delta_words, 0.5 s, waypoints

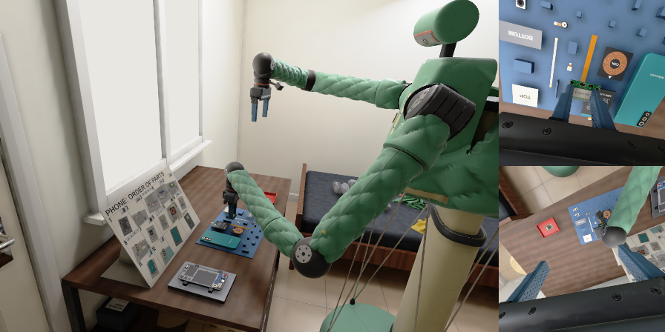R 57 216 1155, 0 100 0, -41 0 -91, 110. L -37 654 1081, 0 100 0, -31 0 -95, 27. Camera 720, 2 36 93, 100 -6 0

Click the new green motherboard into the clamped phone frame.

R right 0 tipaway 0 L left 69 up 3 near 185 ccw 1 close 16
